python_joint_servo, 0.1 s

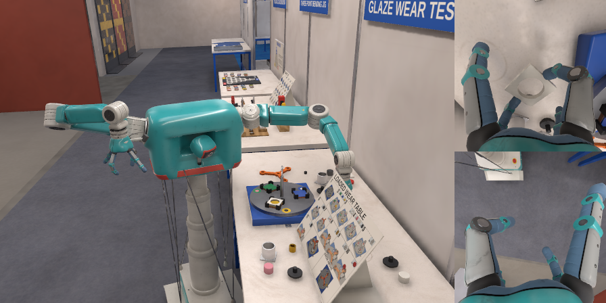R joints 107 91 -80 121 -61 96 -82, 343 -330 333, 0 0 -100, 70 -71 0, 65, tips 0 -39 120, 95 0 110, 0 39 120, -95 0 110. L joints 56 82 -73 83 -85 69 -58, 443 536 51, -1 1 -100, 34 -94 -1, 51, tips 0 33 115, 80 0 119, 0 -31 112, -81 0 120. Torso joints 491. Base. Camera 1638 -314 897, -89 26 -38, 30 95 -4
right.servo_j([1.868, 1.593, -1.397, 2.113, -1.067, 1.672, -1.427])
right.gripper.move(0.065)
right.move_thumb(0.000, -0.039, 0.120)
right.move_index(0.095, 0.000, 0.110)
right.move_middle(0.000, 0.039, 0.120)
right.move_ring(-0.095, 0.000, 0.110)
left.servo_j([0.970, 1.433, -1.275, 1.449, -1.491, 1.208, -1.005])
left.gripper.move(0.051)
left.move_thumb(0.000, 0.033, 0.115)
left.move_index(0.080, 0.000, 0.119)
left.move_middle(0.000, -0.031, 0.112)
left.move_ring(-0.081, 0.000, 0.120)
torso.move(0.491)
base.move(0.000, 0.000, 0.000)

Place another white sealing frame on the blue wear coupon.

right.servo_j([1.867, 1.594, -1.398, 2.113, -1.068, 1.671, -1.427])
right.move_index(0.096, 0.000, 0.108)
right.move_middle(0.000, 0.040, 0.120)
right.move_ring(-0.097, 0.000, 0.107)
left.servo_j([0.985, 1.571, -1.250, 1.738, -1.504, 1.234, -1.030])
left.gripper.move(0.036)
left.move_thumb(0.000, 0.026, 0.113)
left.move_index(0.075, 0.000, 0.122)
left.move_middle(0.000, -0.022, 0.108)
left.move_ring(-0.080, 0.000, 0.120)
